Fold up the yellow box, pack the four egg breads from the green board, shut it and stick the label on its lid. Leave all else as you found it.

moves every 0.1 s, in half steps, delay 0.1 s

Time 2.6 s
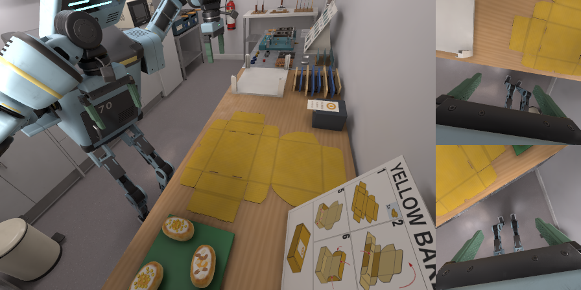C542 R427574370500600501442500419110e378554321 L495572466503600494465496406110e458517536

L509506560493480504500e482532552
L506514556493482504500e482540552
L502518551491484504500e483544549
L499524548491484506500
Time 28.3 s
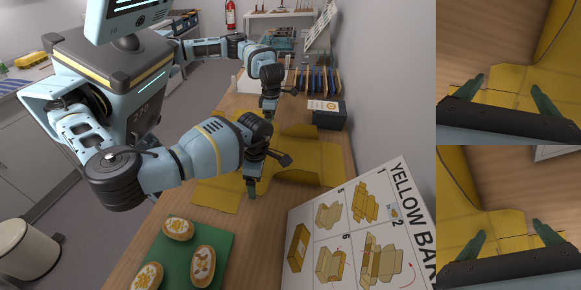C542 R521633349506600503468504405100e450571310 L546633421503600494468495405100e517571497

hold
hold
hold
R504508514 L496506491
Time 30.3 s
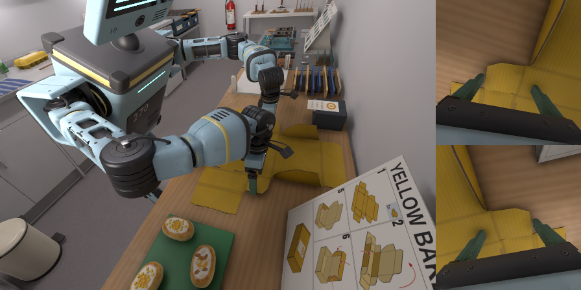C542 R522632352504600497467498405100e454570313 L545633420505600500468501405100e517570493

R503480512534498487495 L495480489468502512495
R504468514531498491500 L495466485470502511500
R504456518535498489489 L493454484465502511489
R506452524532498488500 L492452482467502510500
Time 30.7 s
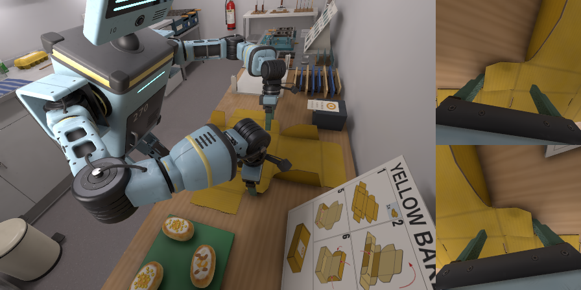C542 R522628352514596524470528409096e445575305 L545629419496596472468472409096e516575505

R508460534530496489486 L487460471470504511486
R513466529521498493500e497498497 L491466469479502507500e499500503
R513470536514498496488 L489468465486502504488e504492489
R516480546 L485478456
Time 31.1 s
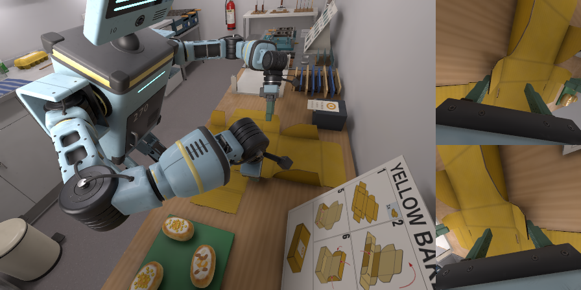C542 R523620356520589542473546416072e442576303 L543621415489588455470454417072e515576510

R517496549502500499490 L483496451498500501490
R522516554 L481516443
R520536555 L481536443
R516550547e527518527 L484550453
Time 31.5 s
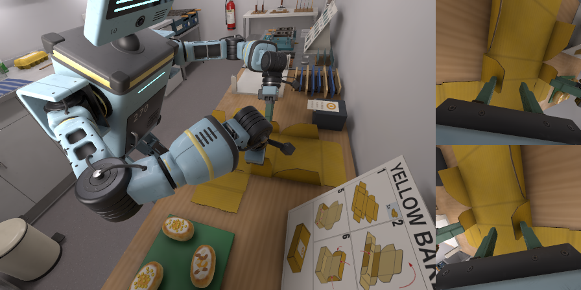C542 R528618368520586546474550417050e448576307 L539618404488586451469450419049e516576502

R513554536e518518521 L489554465
R509544520 L493542479
L496520491
R501480502 L498478496
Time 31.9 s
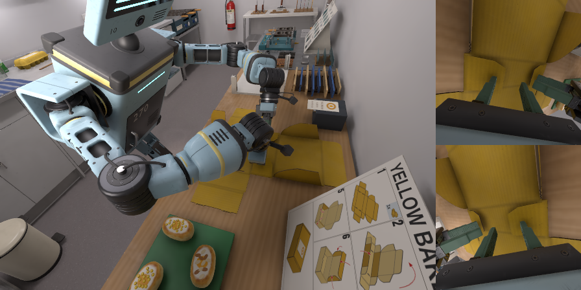C542 R530628376520586546474550417050e452580312 L537629396488587451469450419049e517580495

R498444501500500500540 L497444499501500502540e503468501
R489416494498500501540 L494416511503500501540e503452507
R471416484495500502540 L488416532506500499540e501454522
R439446466488500507536 L474446566513500499529e496462550
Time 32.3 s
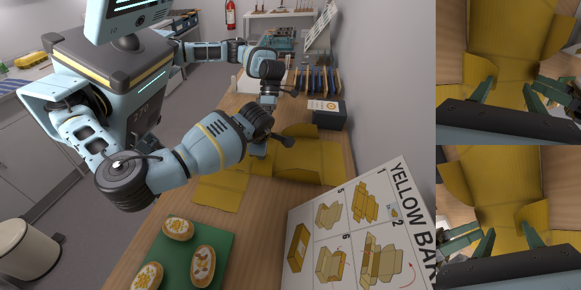C542 R529617376520587545474549417064e452575311 L536618396488587452470451418071e517575496

R409480448483502512500 L463480599521500497500e489470575
R396496439480502513500 L456496613524500496500e482476584
R394498437480500513500 L455500616524498496500e478478580
R401508434480500513500 L465510614525498498500
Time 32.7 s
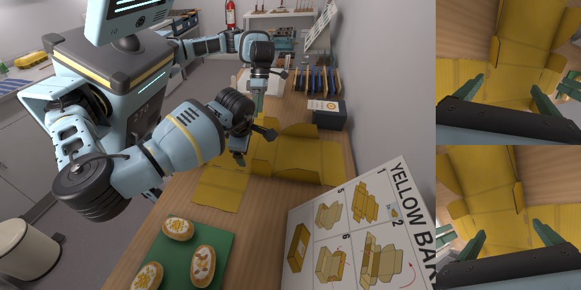C542 R512610366515593534470537412100e441568302 L529611415491593464469463413100e515567510

R413524427478500514500 L479526610525500498500
R434544420477500512500e447500473 L499546603524500496500
R454564415478500510500e454506479 L515566594524500494500
R470584432478500510500 L519584568525500493500
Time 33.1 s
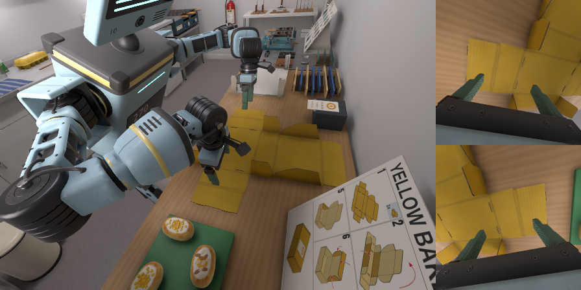C542 R494615350507598518468520407100e428567294 L524616439494598481469480407100e509567525

R481594458478498510500 L514594542524500494500
R493574479485498506500 L509574520515500495500
R499542494 L503544507
R498518501497500499500 L498518501
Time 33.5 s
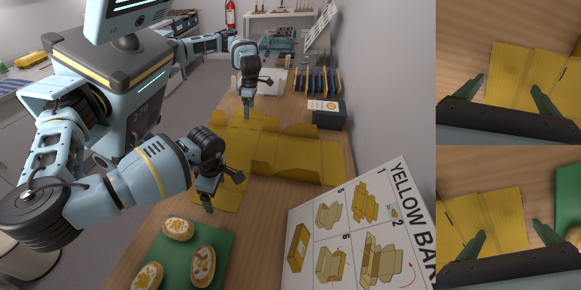C542 R490633339501600505468505405100e425572293 L527634450498600496468496405100e508572527

hold
hold
R505508517 L497506493
R513506529 L494506485
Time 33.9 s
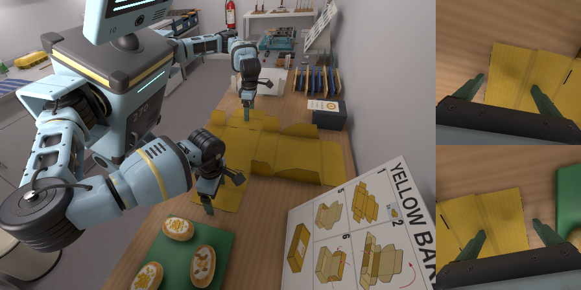C542 R490634339502600503468503405100e425572293 L527635450500600497468497405100e509573526

R512506527 L493504484
R507504516 L494502485e504494494
R503500507495500502500 L495498489502500499500
R502494505488500503500e525486513 L495492489507500497500
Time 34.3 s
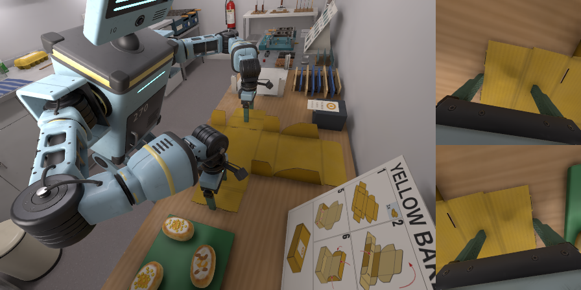C542 R491634343501600503468503405100e429573295 L526635448500600498468498405100e509572524

R503492507485500505500 L497490488514500496500
R504490509483500505500 L497488488515500495500
R505488511481500506500 L494488487517500495500
R505486511479500507500 L494486487519500494500
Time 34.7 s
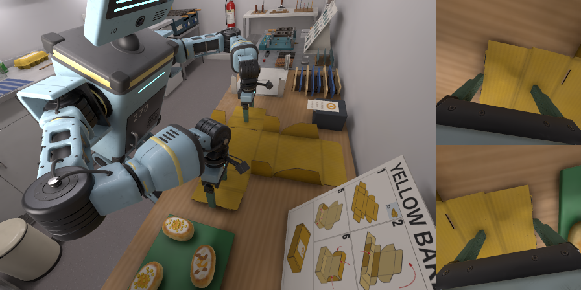C542 R491632343497600491468491406101e434570298 L526633448503600509469509405101e512570519

R506486513479500507500 L495486485521500493500
R507486516477500508500 L495486483523500492500
R506486519477500508500 L493486479521502493500
R505490517487500506500 L495492483513502494500
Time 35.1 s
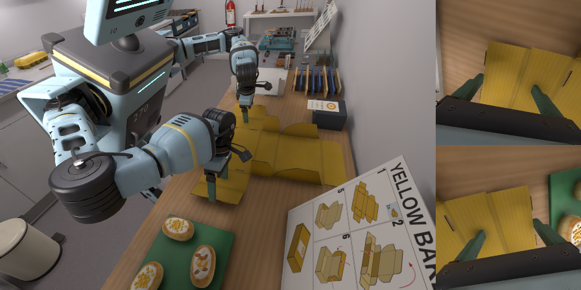C542 R492629345491596473469472409101e444567304 L526630446509596527470528409101e515567508

R498508496521498493500 L502508504479502507500
R492524477555498480500e401522430 L507520521445502520500e469524618
R491526480566500477500 L507524521434500523500e454532634
R496516491560500478500 L504516509438500518500e451534611
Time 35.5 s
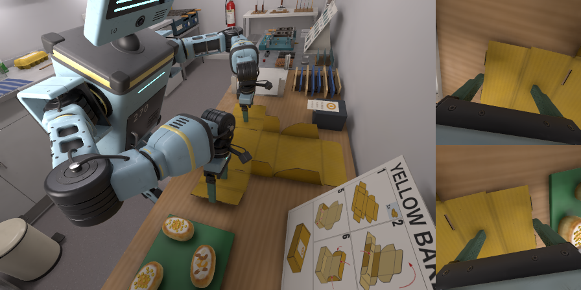C542 R492631343495599485468484407100e437568299 L526631448504599515468516407100e513568516

R501502502547500484500 L499500498452500515500e462520573
R504482509534500487495 L498482490465500511495
R506466513530500489500 L496466486470500511500
R506456513532500488475 L495456489468500512475
